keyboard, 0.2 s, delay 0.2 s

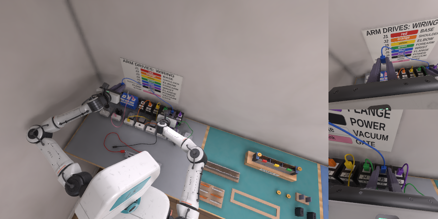R 91 1164 661, 30 59 75, 93 0 -37, 27. L -233 891 688, 31 48 82, 93 0 -36, 17. Base. Camera 1274, 2 86 51, 100 -3 0

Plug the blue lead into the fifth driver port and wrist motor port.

R> a5 r22 s15 k1 L> x17
